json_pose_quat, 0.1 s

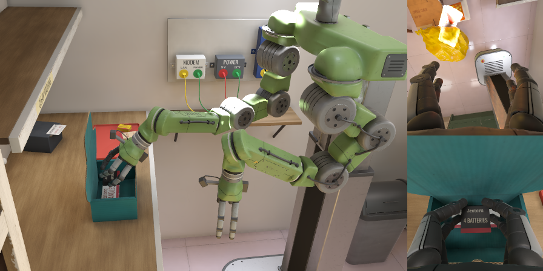R 677 9 106, 68 0 -73, -1 -100 0, 25, tips 18 -21 145, 18 20 145, -18 35 147, -18 -34 147. L 330 202 64, 4 -3 -100, -20 -98 2, 126, tips 18 74 147, 18 -74 147, -18 -74 147, -18 74 147. Base. Camera 577 1055 851, -17 -85 -50, -99 16 5
{"right": {"position": [0.677, 0.009, 0.106], "rotation": [0.000, 0.930, -0.004, 0.367], "gripper": 0.025, "thumb": [0.018, -0.021, 0.145], "index": [0.018, 0.020, 0.145], "middle": [-0.018, 0.035, 0.147], "ring": [-0.018, -0.034, 0.147]}, "left": {"position": [0.330, 0.202, 0.064], "rotation": [0.013, 0.994, -0.103, 0.023], "gripper": 0.126, "thumb": [0.018, 0.074, 0.147], "index": [0.018, -0.074, 0.147], "middle": [-0.018, -0.074, 0.147], "ring": [-0.018, 0.074, 0.147]}, "base": [0.000, 0.000, 0.000]}

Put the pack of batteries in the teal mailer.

{"right": {"position": [0.682, 0.009, 0.073], "rotation": [0.000, 0.930, -0.004, 0.368], "gripper": 0.024, "index": [0.018, 0.019, 0.145], "middle": [-0.018, 0.023, 0.145], "ring": [-0.018, -0.023, 0.145]}}
